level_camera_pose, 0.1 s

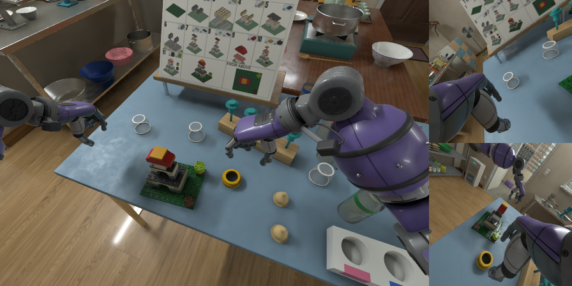R 76 375 249, -2 100 0, -97 -2 25, 41, tips 15 8 124, 14 85 125, 6 43 74, -10 41 66. L -340 420 361, 0 100 0, -26 0 -97, 27, tips 14 -18 124, 15 -76 125, 7 -43 74, -10 -41 66. Base. Head 0 52. Camera 1279, 0 79 62, 100 0 0
R519594312498600500403498525041t500500500i500500500m500500500r500500500 L415605340500600500474500403027t500500500i500500500m500500500r500500500 B500500500 E500500

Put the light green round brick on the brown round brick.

done
